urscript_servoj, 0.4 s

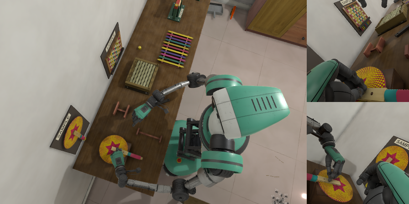R joints 26 29 -34 116 50 -45 -9, 490 18 184, 32 44 -84, 52 66 54, 32, tips 15 15 124, 15 79 125, 6 44 74, -10 40 66, -21 39 59. L joints 33 31 -16 70 92 -67 -73, 574 200 68, 19 -38 -90, -39 81 -43, 0, tips 17 -51 122, 25 -54 126, 6 -48 122, -10 -43 56, -22 -42 51. Torso joints 292. Base. Camera 406 316 1413, 0 -35 -94, -99 -15 5
servoj([0.4618, 0.5113, -0.5882, 2.0163, 0.8692, -0.7771, -0.1557]) # right
rq_move(171) # right
set_thumb([0.015, 0.015, 0.124]) # right
set_index([0.015, 0.079, 0.125]) # right
set_middle([0.006, 0.044, 0.074]) # right
set_ring([-0.010, 0.040, 0.066]) # right
set_little([-0.021, 0.039, 0.059]) # right
servoj([0.5811, 0.5369, -0.2758, 1.2182, 1.6048, -1.1659, -1.2685]) # left
rq_move(255) # left
set_thumb([0.017, -0.051, 0.122]) # left
set_index([0.025, -0.054, 0.126]) # left
set_middle([0.006, -0.048, 0.122]) # left
set_ring([-0.010, -0.043, 0.056]) # left
set_little([-0.022, -0.042, 0.051]) # left
set_torso([0.292])
set_base([0.000, 0.000, 0.0000])

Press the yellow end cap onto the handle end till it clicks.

servoj([0.3385, 0.6197, -0.3165, 2.0467, 0.9391, -0.8721, 0.1294]) # right
set_index([0.015, 0.080, 0.125]) # right
set_middle([0.006, 0.043, 0.074]) # right
set_little([-0.021, 0.040, 0.059]) # right
servoj([0.5833, 0.5307, -0.2803, 1.1998, 1.6016, -1.1654, -1.2776]) # left
set_thumb([0.016, -0.061, 0.117]) # left
set_index([0.022, -0.045, 0.122]) # left
set_middle([0.006, -0.043, 0.121]) # left
set_ring([-0.011, -0.043, 0.057]) # left
set_little([-0.021, -0.042, 0.051]) # left
set_base([0.000, 0.000, -0.0001])
